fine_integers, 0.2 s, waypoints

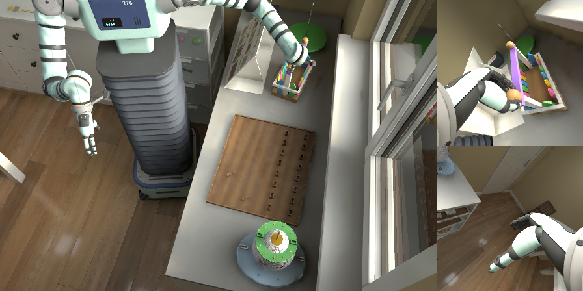R 456 -100 365, 0 0 -100, 100 0 0, 81, tips 13 -10 103, 18 89 104, 3 90 105. L 24 654 208, 0 0 -100, 100 -10 0, 24, tips 13 -21 104, 18 -57 105, 3 -58 105. Base. Camera 1137 318 1405, -52 0 -85, 5 100 -3
45614,-9981,36466,-22216,-22211,46,8060,1266,-1036,10330,1781,8900,10427,341,8964,10528,2450,65436,20761,-23264,-21097,32,2365,1255,-2123,10440,1808,-5698,10509,320,-5797,10462,0,0,0

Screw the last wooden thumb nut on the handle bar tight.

45583,-9974,36480,-22225,-22220,36,8060,1258,-1031,10331,1784,8895,10429,337,8960,10529,2353,65421,20736,-22259,-22160,55,2444,1306,-2064,10443,1805,-5786,10492,321,-5942,10461,3,-1,-1
